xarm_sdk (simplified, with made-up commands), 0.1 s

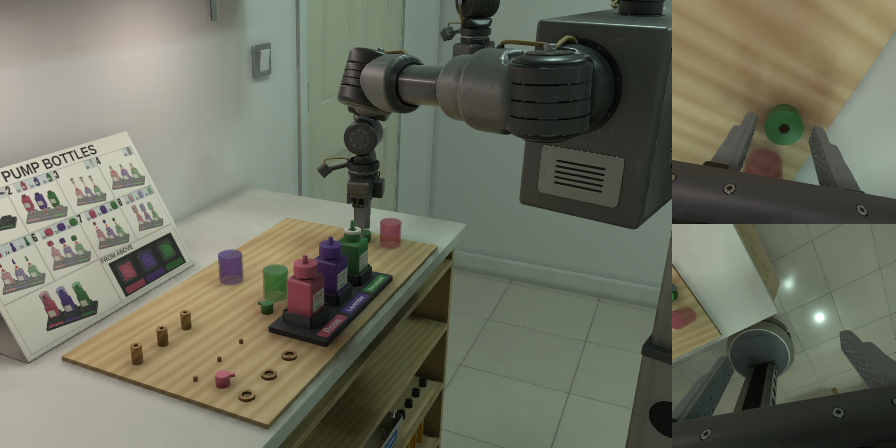R 488 -311 298, 0 0 -100, 0 -100 0, 110. L 575 -26 38, 0 0 -100, 43 -90 0, 55. Base. Camera -285 1118 595, 59 -72 -36, -77 -63 0
right.set_servo_cartesian([488.1, -311.4, 298.0, -180.0, 0.1, -0.1])
right.set_gripper_position(850)
left.set_servo_cartesian([575.2, -25.6, 38.4, 180.0, 0.2, 25.5])
left.set_gripper_position(424)
base.move(0.0, 0.0, 0.0)

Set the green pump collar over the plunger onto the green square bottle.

right.set_servo_cartesian([488.5, -311.4, 298.3, -180.0, 0.0, -0.1])
left.set_servo_cartesian([575.4, -25.8, 28.2, 180.0, 0.2, 25.0])
left.set_gripper_position(215)
